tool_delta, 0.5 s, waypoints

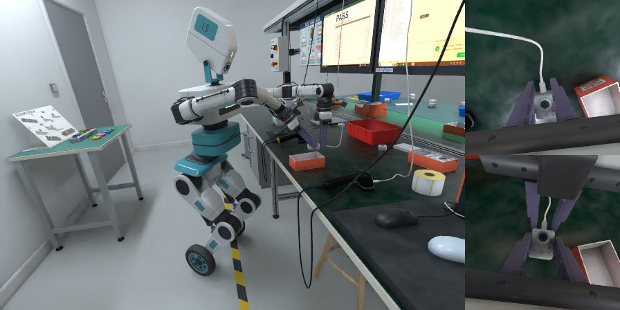R 364 396 1099, 64 76 -12, -19 0 -98, 44. L 407 400 1091, -1 100 -1, -18 -1 -98, 30. Base. Camera 1207, -4 35 94, 99 10 0

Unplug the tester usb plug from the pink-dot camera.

R500500500500500500490 L500500500500500500471
